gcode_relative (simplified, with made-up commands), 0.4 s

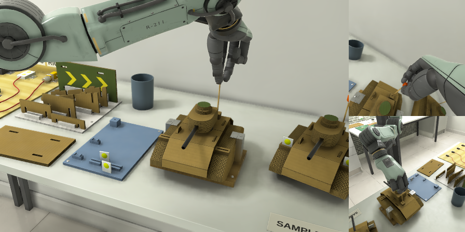R 394 -662 1057, 13 -1 -99, 89 -43 12, 1, tips 20 45 148, 31 69 150, 8 62 149, -13 50 71. Camera -388 -559 1354, 88 1 -47, 2 -100 2

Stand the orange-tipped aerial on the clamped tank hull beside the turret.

G91 G1 X0.0 Y-0.4 Z-5.4 A0.0 B0.0 C0.0 S0.0
M100 (thumb) 0.1 -0.8 1.0
